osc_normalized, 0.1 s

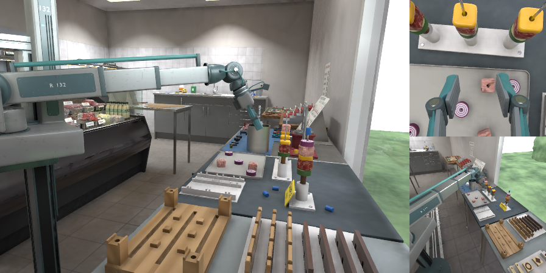R 480 766 1001, 40 30 -87, 61 -79 0, 45. Base. Camera 1110 -117 1167, -71 67 -20, 68 73 3

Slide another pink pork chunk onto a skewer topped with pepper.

[0.001, -0.025, -0.130, 0.000, 0.000, 0.000, 0.07, 0.000, 0.000, 0.000]
